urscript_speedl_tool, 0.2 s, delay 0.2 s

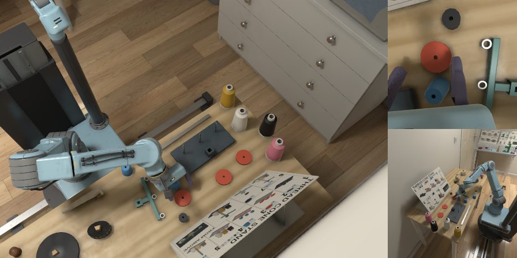R -84 1173 367, 34 82 -45, -79 -1 -61, 72. Base. Camera 1228, -1 88 47, 100 1 0

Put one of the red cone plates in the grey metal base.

speedl(in_tool([0.006, -0.001, 0.046, 0.00, 0.00, 0.00]), a=5)
rq_move(0)
set_base([0.000, 0.000, 0.00])
